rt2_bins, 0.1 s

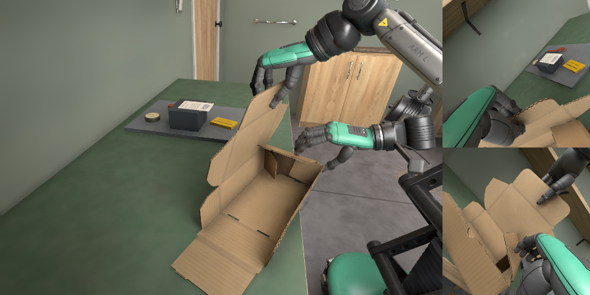R 447 -8 89, 53 -22 -82, 83 -1 55, 68, tips 14 5 125, 21 89 125, 4 88 125, -13 87 122, -27 86 110. L 574 19 244, 18 -7 -98, -89 40 -19, 0, tips 15 -35 125, 26 -47 124, 5 -49 124, -12 -50 121, -27 -49 109. Base. Camera 620 532 425, 9 -85 -51, -99 -11 2

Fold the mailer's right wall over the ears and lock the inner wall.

0 130 128 127 126 134 134 127 128 128 128 128 127 128 128 127 128 128 125 128 128 126 128 126 129 128 128 126 128 255 128 128 128 128 129 128 128 128 128 128 128 128 128 128 128 128 128 128
